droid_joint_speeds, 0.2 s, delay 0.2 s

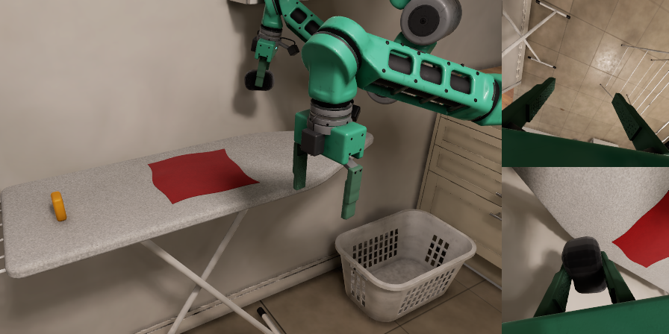R joints 75 -47 58 110 127 139 103, 93 -564 1078, 6 -20 -98, 77 63 -8, 44. L joints -30 -23 87 44 53 -139 83, 403 0 1071, 0 0 -100, 0 100 0, 104. Torso joints 434. Base. Camera 873 416 1453, -53 -70 -47, -80 60 0

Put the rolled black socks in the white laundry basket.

[-0.65, -0.09, 0.02, 0.08, -0.07, 0.11, -0.11, 0.58, -0.01, 0.00, 0.00, 0.00, 0.00, 0.00, 0.01, 0.00, 0.000, 0.000, 0.000, 0.00]
